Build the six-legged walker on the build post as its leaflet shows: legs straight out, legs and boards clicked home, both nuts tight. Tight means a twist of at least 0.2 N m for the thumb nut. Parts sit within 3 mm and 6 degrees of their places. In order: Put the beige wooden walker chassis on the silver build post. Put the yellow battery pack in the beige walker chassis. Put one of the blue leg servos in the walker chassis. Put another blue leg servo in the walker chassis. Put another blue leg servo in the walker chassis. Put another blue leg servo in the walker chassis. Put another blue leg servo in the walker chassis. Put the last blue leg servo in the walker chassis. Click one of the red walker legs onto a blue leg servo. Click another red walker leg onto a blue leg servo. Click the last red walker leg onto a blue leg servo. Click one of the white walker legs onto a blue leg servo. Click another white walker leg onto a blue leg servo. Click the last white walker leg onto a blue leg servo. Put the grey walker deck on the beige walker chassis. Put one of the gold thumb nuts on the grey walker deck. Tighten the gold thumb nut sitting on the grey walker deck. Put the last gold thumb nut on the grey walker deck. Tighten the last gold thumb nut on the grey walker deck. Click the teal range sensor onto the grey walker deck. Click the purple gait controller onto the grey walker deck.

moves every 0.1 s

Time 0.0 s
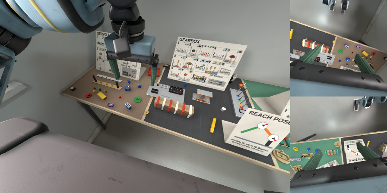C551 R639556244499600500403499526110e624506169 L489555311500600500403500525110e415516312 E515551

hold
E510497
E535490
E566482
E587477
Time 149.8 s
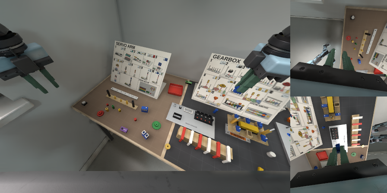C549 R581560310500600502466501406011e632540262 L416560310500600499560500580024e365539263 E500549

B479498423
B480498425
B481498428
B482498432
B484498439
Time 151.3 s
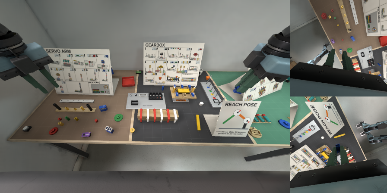C549 R581560310500600501467501406011e632540263 L416560310500600500560500580024e366539263 E500549

R501503498500496500500
R502507499500491500500e504499494
R497512508500482500500e500492499
R490515519500473500500e495489507
R486519526500468500500e490494515
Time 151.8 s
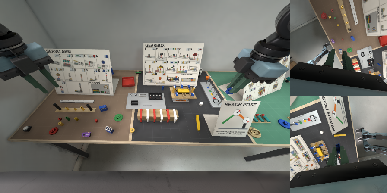C549 R578566315499600501499501400011e631537263 L416560310500600500560500580024e365539263 E500549

R485521527500465500500e487502519
R485520527500464500500e485507521
R485521528501464500500e484507520
R485522528501464499500
R485521528501464499500
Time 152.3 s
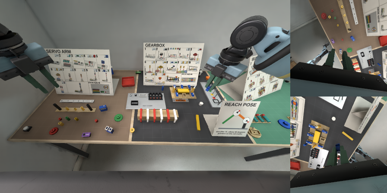C549 R571576329499600500557501418011e623540274 L416560310500600500560500580024e365539263 E500549

R485522527500464500500
R485521527500464500500
R485521527500464500500
R485522527500465500500e478505518
R487525523500470499500
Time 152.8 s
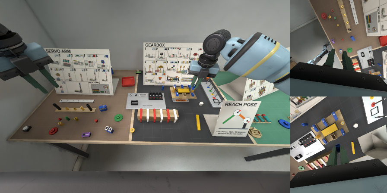C549 R563588344499600499596501473011e611544285 L416560310500600500560500580024e365539263 E500549

R490527518501476499500
R494528512501484500500
R498528506500492500500
R499521502
R500512500
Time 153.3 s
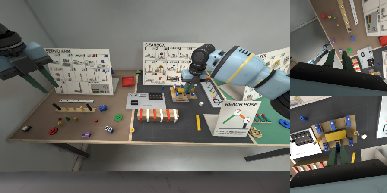C549 R559602350500600499600500498011e605550288 L416559310500600500560500580024e366539263 E500549

R500505499
hold
hold
R500502500500500501500
R499505500501500501500
R499509500
